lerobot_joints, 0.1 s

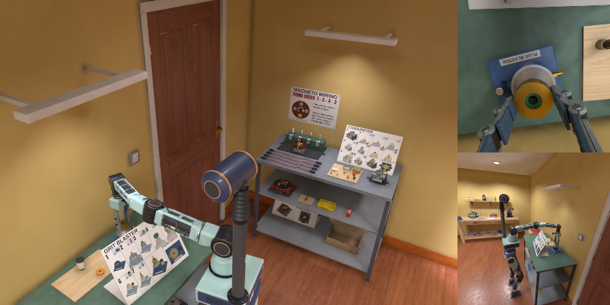R joints -4 81 -75 37 73 86 150, 711 -167 969, 3 -1 -100, 4 100 -1, 57. Torso joints 429. Base. Camera -416 1130 2307, 32 -82 -48, -93 -37 1
{"j1.pos": -4.2, "j2.pos": 81.1, "j3.pos": -74.9, "j4.pos": 37.3, "j5.pos": 72.9, "j6.pos": 86.5, "j7.pos": 150.3, "grip.pos": 41, "t1.pos": 429.2, "forward.pos": 0.0, "left.pos": 0.0, "turn_left.pos": 0.0}

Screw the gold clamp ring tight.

{"j1.pos": -4.6, "j2.pos": 81.0, "j3.pos": -74.7, "j4.pos": 38.0, "j5.pos": 73.1, "j6.pos": 86.5, "j7.pos": 154.1, "grip.pos": 34, "t1.pos": 429.2, "forward.pos": 0.0, "left.pos": 0.0, "turn_left.pos": 0.0}
